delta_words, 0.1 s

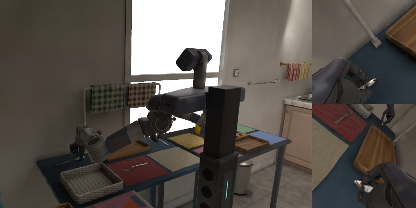R 30 655 1740, -1 100 -2, -81 -2 -59, 1, tips 16 40 123, 23 55 125, 6 57 124, -10 43 56, -22 42 50. L -428 656 1391, -1 100 2, 57 2 -82, 0, tips 15 -38 123, 24 -53 125, 6 -54 124, -10 -43 56, -22 -42 51. Base. Camera 706, 1 22 98, 100 -4 0

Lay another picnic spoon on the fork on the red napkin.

R up 1 tipaway 0 close 1t501506498i499497498m500497499r500500500l501500500 L up 3t501494498i499503498m500503499r500500500l501501501 B500500500
